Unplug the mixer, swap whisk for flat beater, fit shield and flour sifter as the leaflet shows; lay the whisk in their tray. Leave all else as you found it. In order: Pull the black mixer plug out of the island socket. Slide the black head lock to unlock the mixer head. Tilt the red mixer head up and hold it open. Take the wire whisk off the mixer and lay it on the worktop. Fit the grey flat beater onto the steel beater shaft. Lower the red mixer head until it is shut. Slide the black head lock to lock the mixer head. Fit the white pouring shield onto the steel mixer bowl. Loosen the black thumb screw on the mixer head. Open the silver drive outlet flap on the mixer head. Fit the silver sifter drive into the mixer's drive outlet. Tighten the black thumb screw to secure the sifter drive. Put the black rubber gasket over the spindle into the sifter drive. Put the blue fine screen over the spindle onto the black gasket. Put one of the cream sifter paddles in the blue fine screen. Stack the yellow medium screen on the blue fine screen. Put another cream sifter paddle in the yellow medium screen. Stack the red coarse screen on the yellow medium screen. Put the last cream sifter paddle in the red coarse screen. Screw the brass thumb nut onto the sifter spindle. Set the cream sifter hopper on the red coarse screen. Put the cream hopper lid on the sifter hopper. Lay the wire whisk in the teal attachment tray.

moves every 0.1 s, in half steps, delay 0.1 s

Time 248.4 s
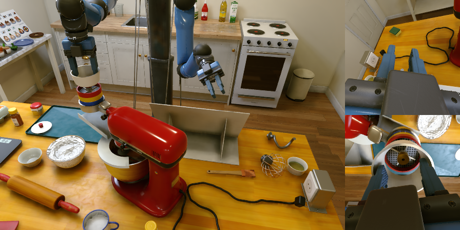C537 R423603443500600500400500494060e417565520 L544622444521534408416554500028e518652559

hold
R501508502
R501518502
R500522500
R500522500
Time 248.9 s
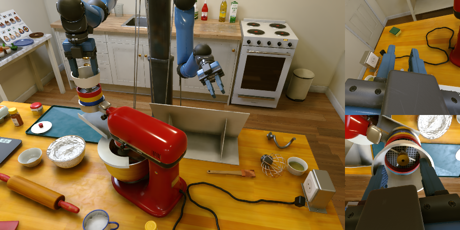C537 R423606443500600500400500493060e417568520 L544622444521534408416554500028e518652559

R500520500
R501516502
R501510502
R501506502
hold
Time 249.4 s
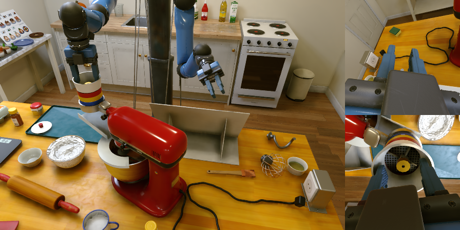C537 R423610443500600500400500494060e418571520 L544622444521534408416554501028e518652558

R498500501
hold
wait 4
R498498501
hold
hold
